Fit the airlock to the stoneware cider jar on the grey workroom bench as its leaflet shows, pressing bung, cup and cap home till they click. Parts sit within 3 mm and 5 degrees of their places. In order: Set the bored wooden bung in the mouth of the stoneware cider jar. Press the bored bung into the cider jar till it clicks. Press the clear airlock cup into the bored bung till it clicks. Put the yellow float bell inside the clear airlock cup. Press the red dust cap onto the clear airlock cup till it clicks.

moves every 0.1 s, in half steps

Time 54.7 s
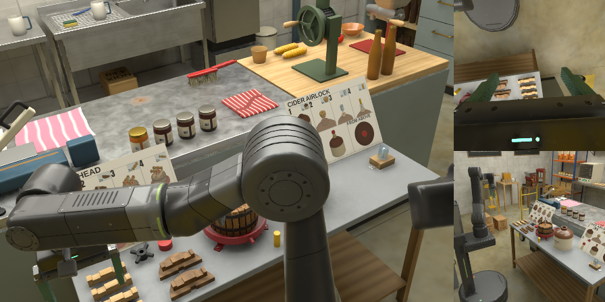C534 R426659376500600500409500459110e512577353

R502498500
B501498500
B504492500
R504500502 B509483500
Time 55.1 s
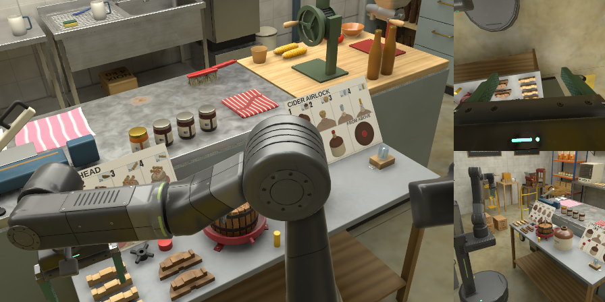C534 R427659378500600500409500459110e513577354

B514475501
B518467501
B522460501
B525454500
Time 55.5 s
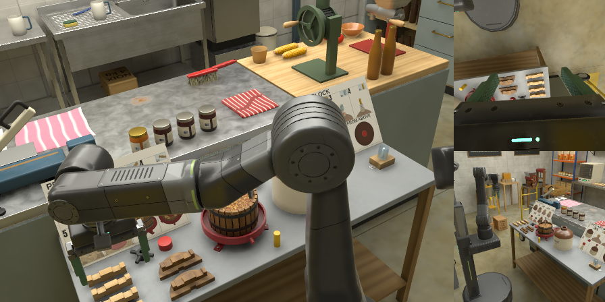C534 R438659391500600500409500459110e523577367

B528449501
B530445501
B532442501
B533440501
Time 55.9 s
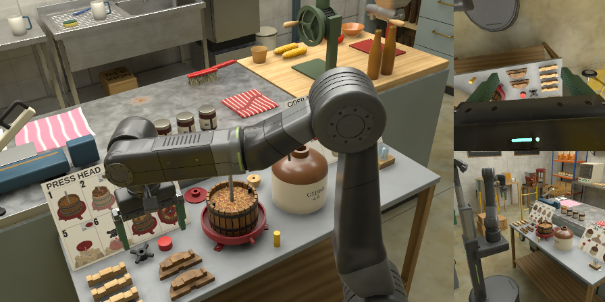C534 R452659410500600500409500459110e539577388

B534438501
B533438501
B532440501
B531443501
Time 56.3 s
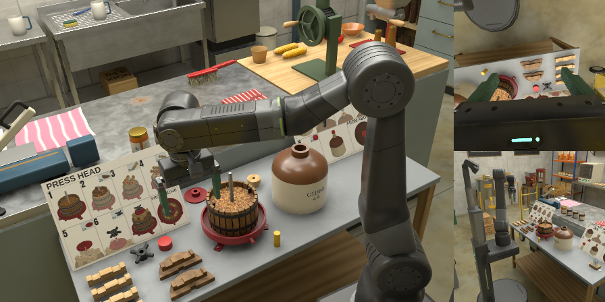C534 R472659437500600500409500459110e557577411

B529447501
B527452501
B524457501
B520464500
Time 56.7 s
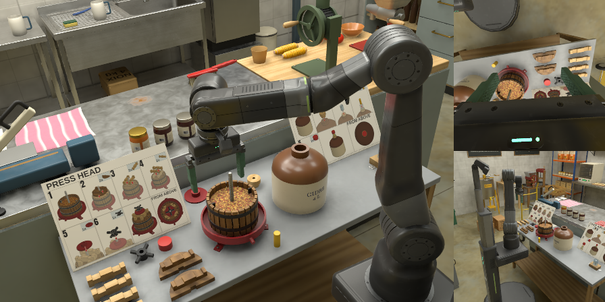C534 R486659455500600500409500458110e571577431

B515471500
B511479500
B507487501
hold
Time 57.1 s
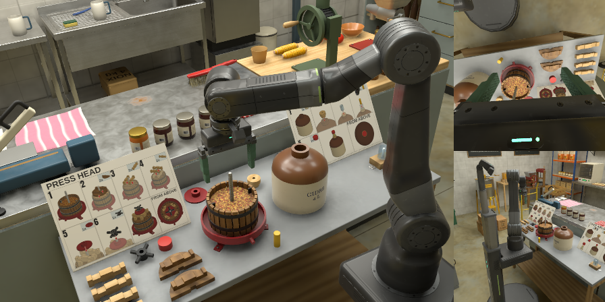C534 R491659462500600500409500458110e578577440

hold
R500502500500500500466 B500500500
R506512519
R509526541
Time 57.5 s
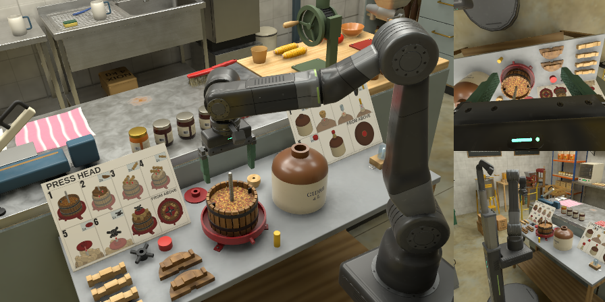C534 R491661464500600500409500458099e578577440

R512540564500502500500
R514548582
R517550591500502500500
R517550593
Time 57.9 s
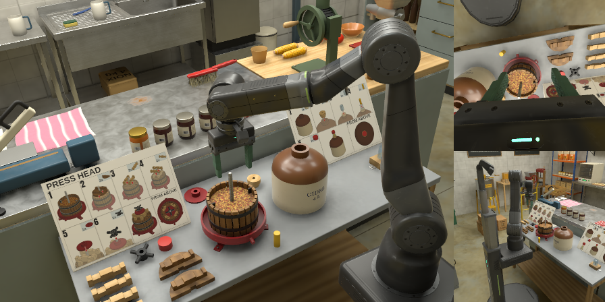C534 R494671482500600499409500459076e573579445

R516548595502502500500
R516548595502502500500
R516546595
R516544595502502500500
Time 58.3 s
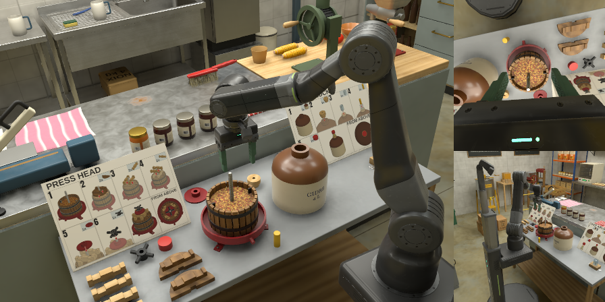C534 R497682502500600499408500460076e566582453

R514544597502504500500
R514544595
R516546595
R516546595500502500500
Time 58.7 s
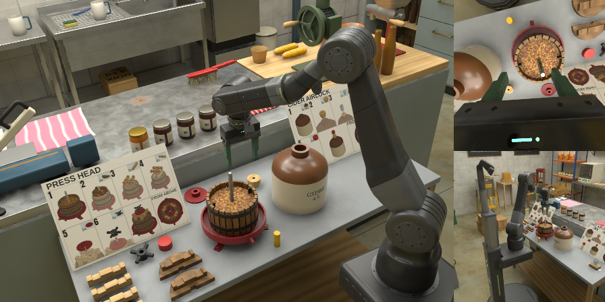C534 R500692523500600499407500462076e558587465

R517546593
R517546593502502500500
R517548591
R517550591502502502500
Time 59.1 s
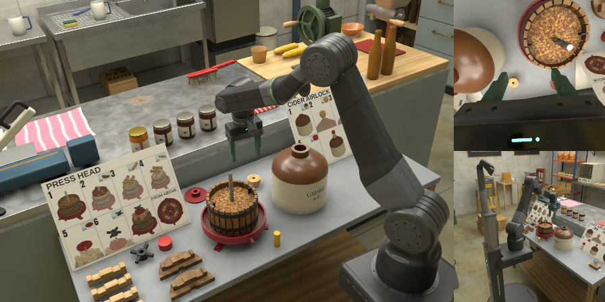C534 R503703544500600499407500463076e552596479

R515554589
R515556589502502500500
R514560584
R514562582500504500500
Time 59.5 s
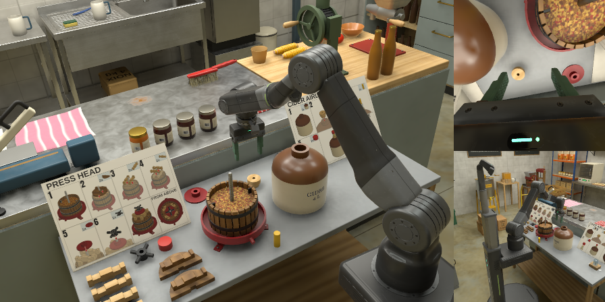C534 R505714560500600500406500465076e548607494

R514566578
R515572574
R512580566502502500500
R509586558
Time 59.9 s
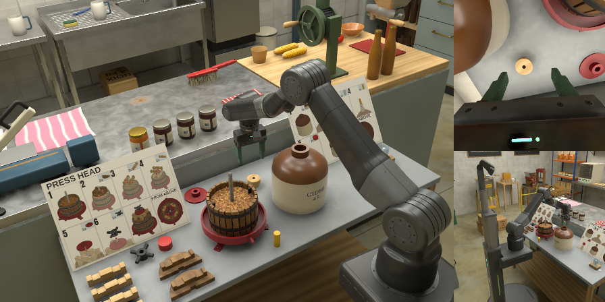C534 R508730577500600499406500466076e544622507

R508590545502502500500
R506590533
R504574517
R503552506502502502500
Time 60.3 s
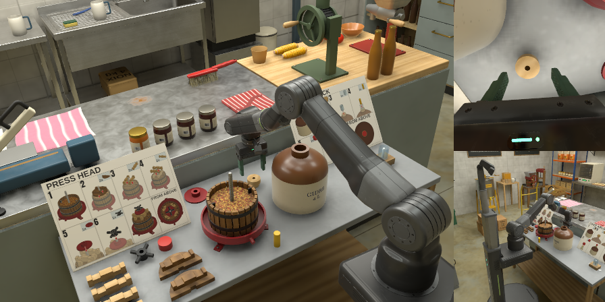C534 R509750585500600500405500467076e541637516

R502524500
hold
R500498498500500500500
hold
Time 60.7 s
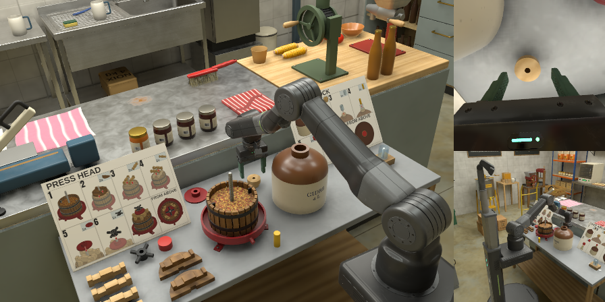C534 R509752585500600500405500468076e541639517

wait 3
R502496498
hold
R502496498
hold
R502498498
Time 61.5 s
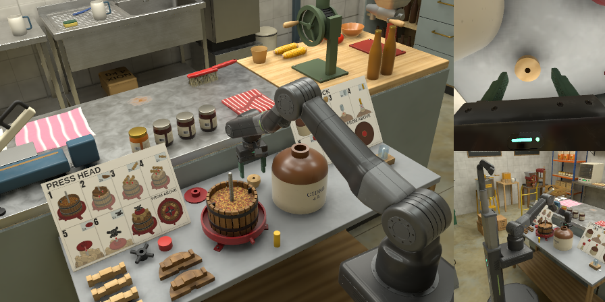C534 R509752585500600500405500468076e541638517

hold
R504508500
R506524501
R506536501
R504536500
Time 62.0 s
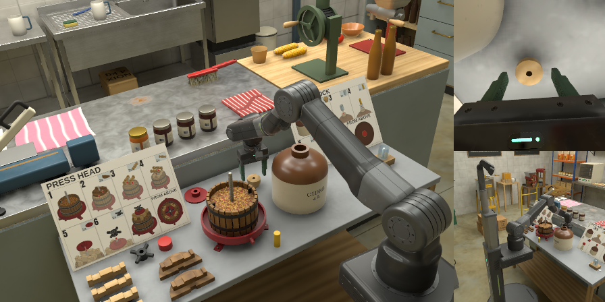C534 R510756585500600500405500468076e541641518

R502526500
hold
hold
R500498498500500500460
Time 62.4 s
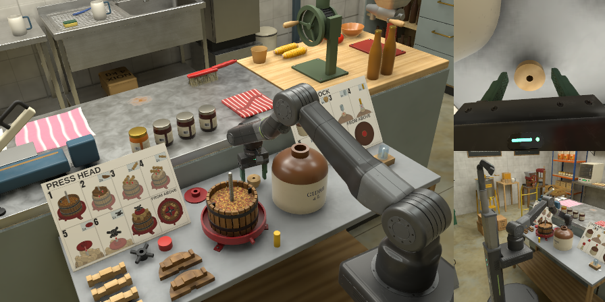C534 R510760585500600500405500468076e540644519

R500498498500500500460
R500498498500500500460
R502498498500500500460
R502498498500500500490
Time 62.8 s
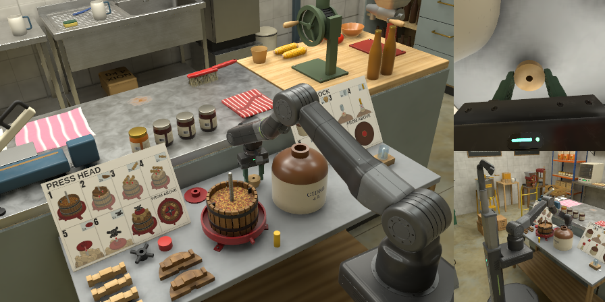C534 R510760585500600500405500468050e540644519

R502498498500500500490
R502498498500500500490
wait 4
R500476500
R502450500
R504422497
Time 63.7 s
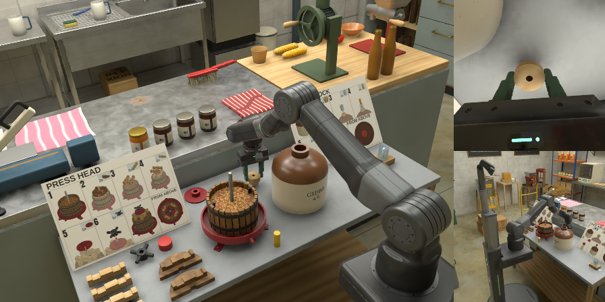C534 R510755585500600500405500468050e541641518

R507404495
R511394493
R517394490
R526398485
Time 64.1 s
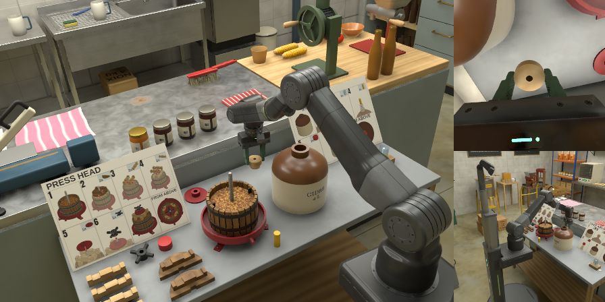C534 R512734584500600500405500468050e546626512

R533400480
R541404477
R548408474
R556416469
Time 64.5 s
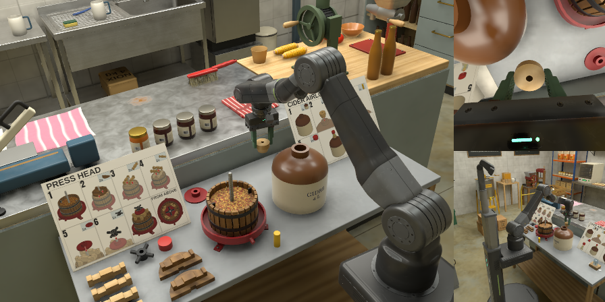C534 R520713579500600500405500468050e554611504

R565424462
R574434457
R580446454
R583466452
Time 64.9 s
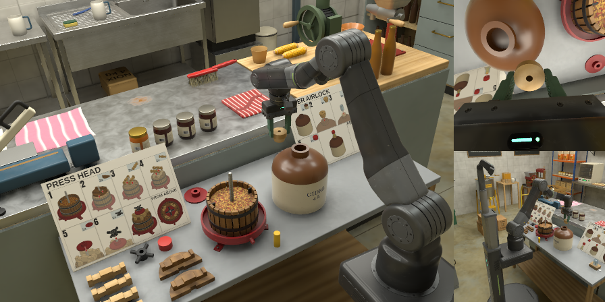C534 R535699570499600500405499468050e565597494

R583484452
R567498462
R546508473
R522508485
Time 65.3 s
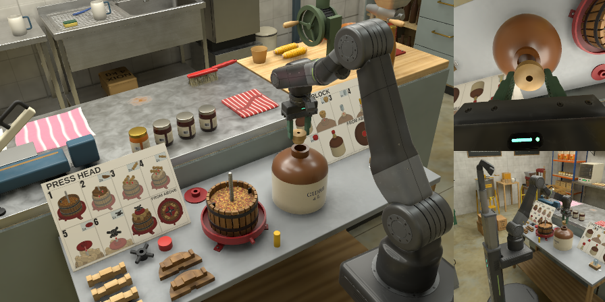C534 R549698563500600500405499468050e573591488

hold
hold
hold
R502510500
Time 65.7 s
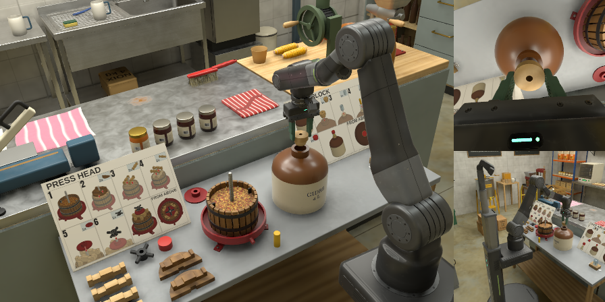C534 R550699562500600500405500468050e573591487

R502522502
R500524500
R500520498
R502518498
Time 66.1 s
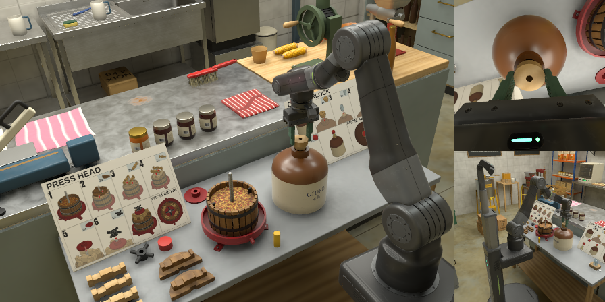C534 R550704562500600500405500468050e572592490

R502520498
R500520498
R500518498
hold
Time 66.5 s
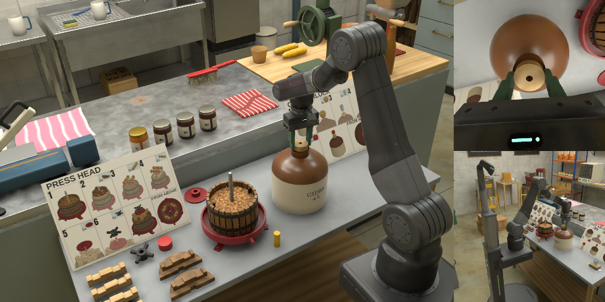C534 R550708562500600500405500468050e571594491

hold
hold
R500502498500500500510
R500502498500500500509
hold
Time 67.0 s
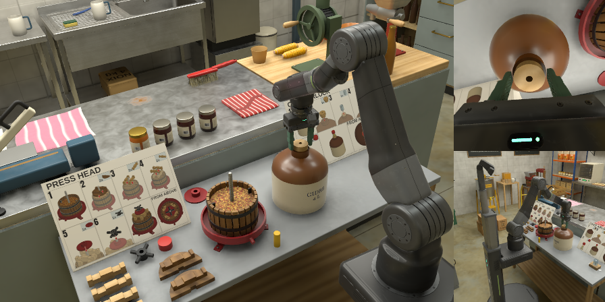C534 R550708562500600499405500468060e571594492

hold
R502492498
R502482498
R502474498
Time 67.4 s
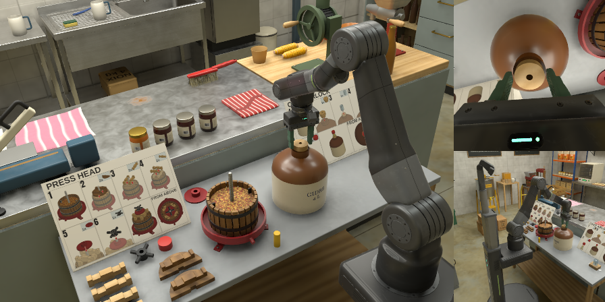C534 R550706562500600500405500468059e572593491

R500476498
R500482498
hold
hold
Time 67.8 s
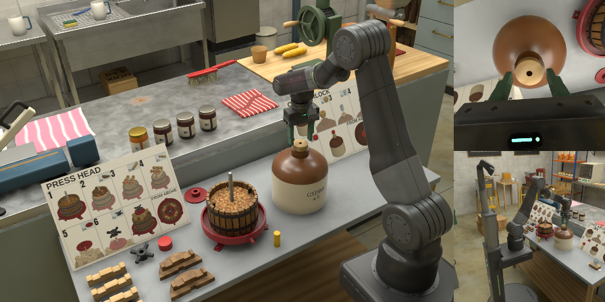C534 R550703562500600500405500468059e572592489

R500500498500500500479
hold
hold
R502498498
hold
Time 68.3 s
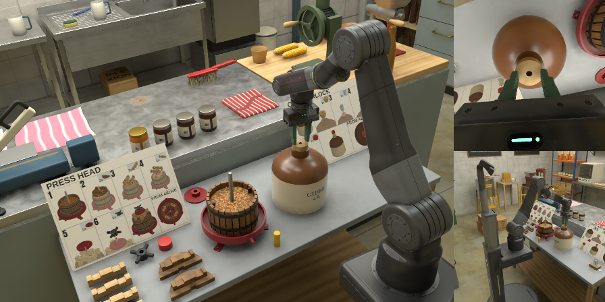C534 R550703562500600499405500468038e572592489

R502506498
R500516498
R500520498
R500522498
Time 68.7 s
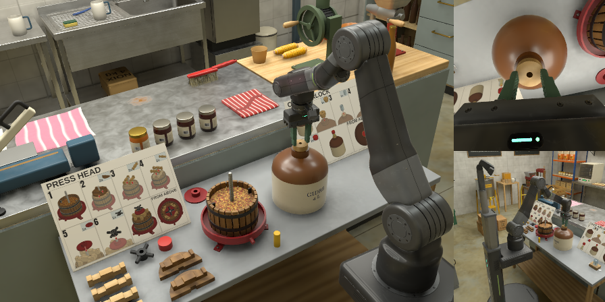C534 R550704562500600500405500468038e572592490

R500524498
hold
hold
R500498498
R502476500
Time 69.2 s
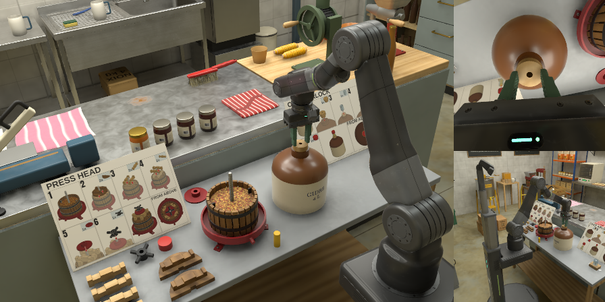C534 R550705562500600500405500468038e572593490

R513454506
R533448512
R561468528
R582492540500500500526
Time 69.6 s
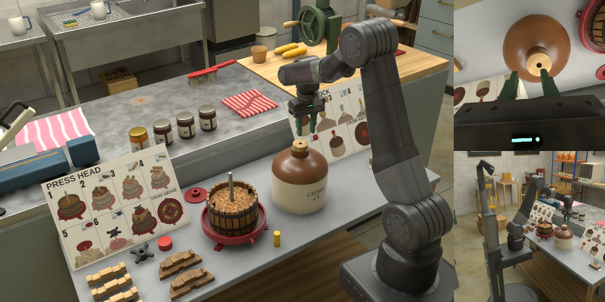C534 R557696566500600500405500468038e577591489

R591514546
R593526546
R591536544
R589538543
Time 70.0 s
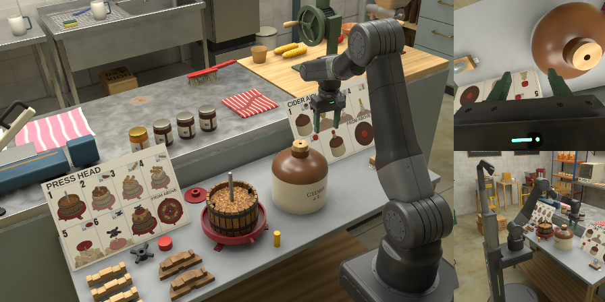C534 R577701576500600499405499468064e583594498

R590540542
R590544542
R588546541
R586548541
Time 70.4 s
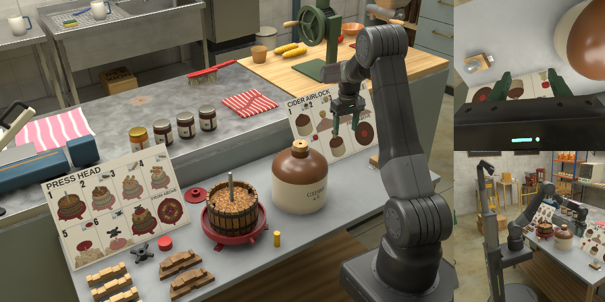C534 R596711586500600499405499468064e591602509

R584548541
R584548541
R584550541
R584552541
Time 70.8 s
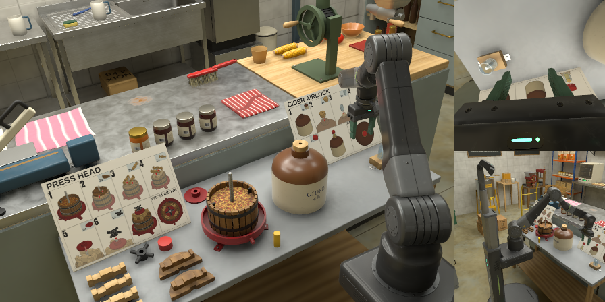C534 R614722595500600499405499468064e600612520

R582554540
R582554539
R580554538
R576550536
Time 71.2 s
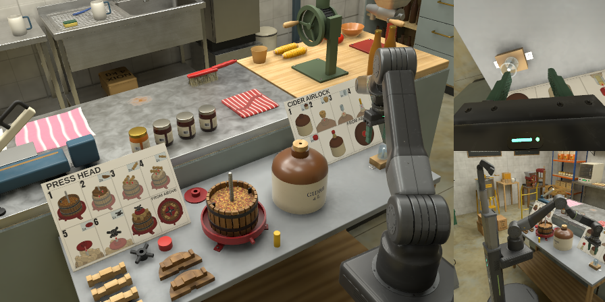C534 R632734604500600499405499468064e609626530

R559540530
R540528519
R519514508
hold
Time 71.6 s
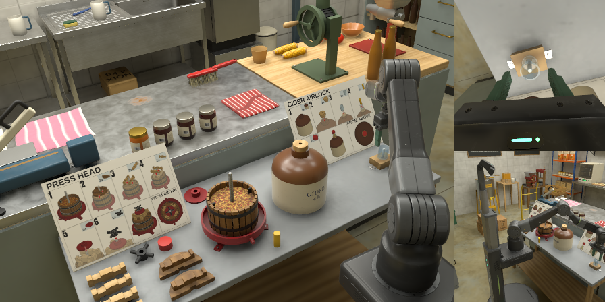C534 R642741609500600499405499468064e615635534

hold
hold
hold
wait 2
R497498496
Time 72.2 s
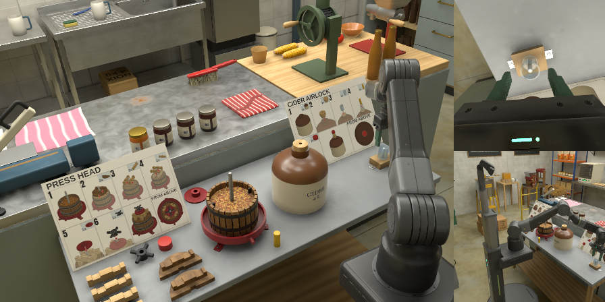C534 R642741609500600500405500468064e615635534

hold
R498496498
hold
hold
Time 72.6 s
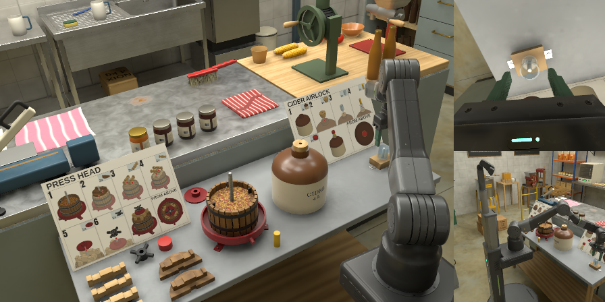C534 R642741609500600500405500468064e614635534

R498514500
R498528502
R498538502
R498540500
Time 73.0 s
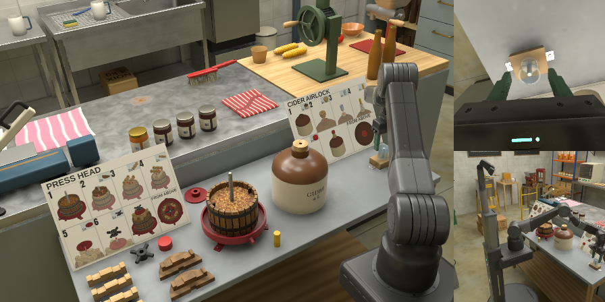C534 R641748610500600499405500468064e615638536

R498538500
R498530498
R498514498
R500502498
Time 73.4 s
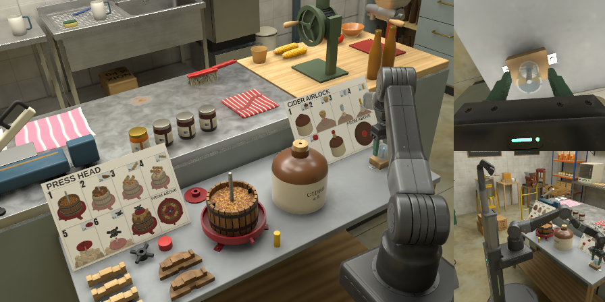C534 R641753610500600500405500468064e615642538

R500498498
R500498498500500500460
R498498498500500500460
R498498498500500500460
hold
R500498498502500500460
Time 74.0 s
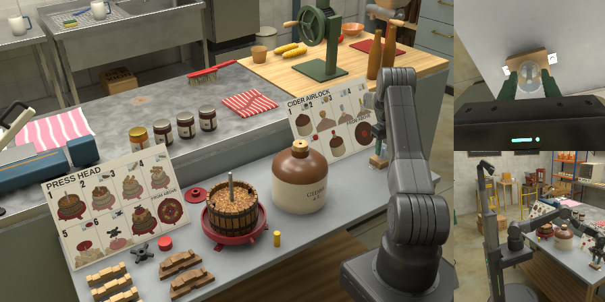C534 R641753610500600499405500468039e615643538

R500498498502500500490
R499498496500500500490
R498498498500500500490
hold
hold
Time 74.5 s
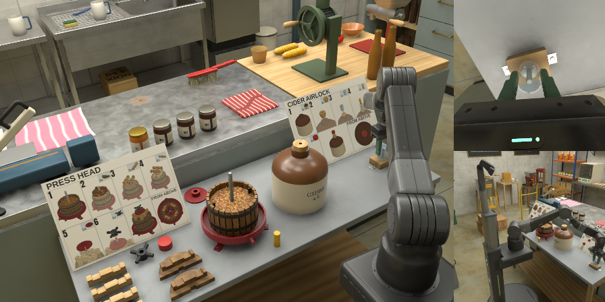C534 R641753610500600500405500468038e615642538

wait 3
R500474498
R500450498
R498430498
R497424496
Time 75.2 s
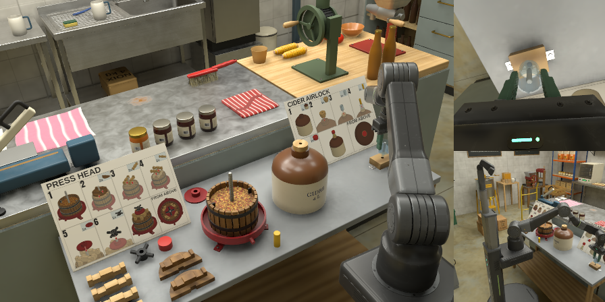C534 R641744610500600500405500468038e615637535

R483420490
R468422480
R449422471
R436424464
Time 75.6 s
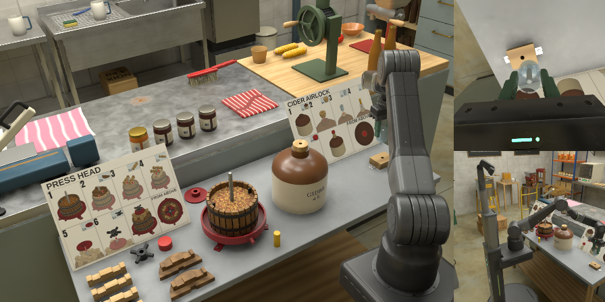C534 R635728607500600500405500468038e610624529

R426426460
R423430458
R421434458
R419436456
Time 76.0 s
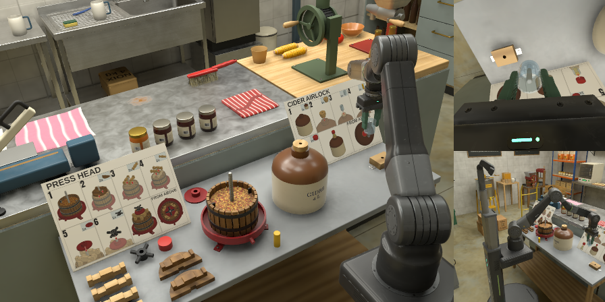C534 R619713598500600500405500468038e602610518

R417438455
R417440455
R415444453
R413448453
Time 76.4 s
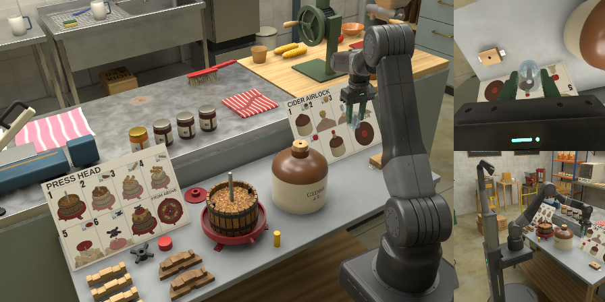C534 R601700589500600500405500468038e593599506

R413452453
R411454453
R409458450
R408462450
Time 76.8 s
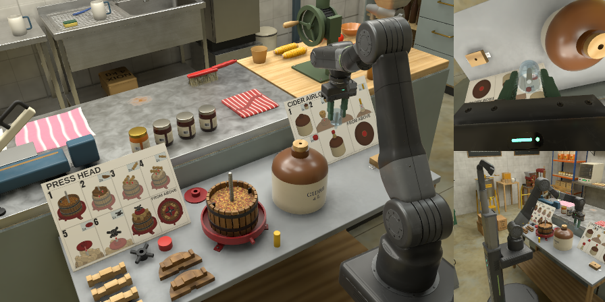C534 R584692580500600500405500468038e586592495

R406470450
R406480450
R406492448
R411504451
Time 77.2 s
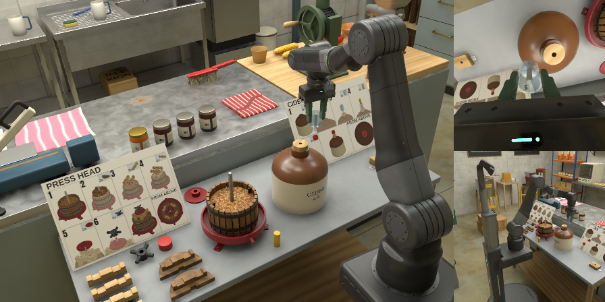C534 R561687568500600500405500468038e580589486

R430512461
R453516474
R477512487
hold
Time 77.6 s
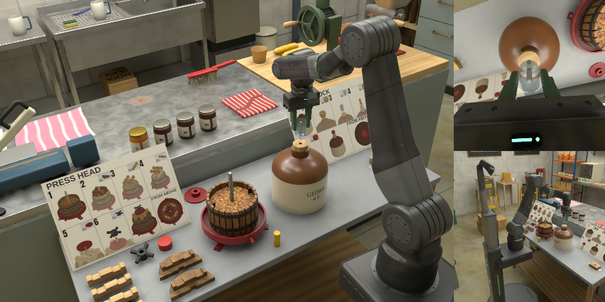C534 R550690562500600500405500468038e575588484

hold
hold
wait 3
R504500499
hold
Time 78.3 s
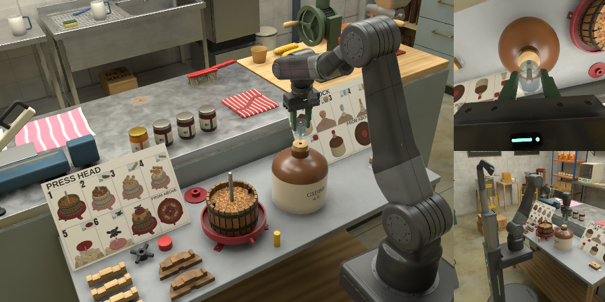C534 R550690562500600500405500468038e575588484

hold
R500498498
hold
R500504498
R500516498
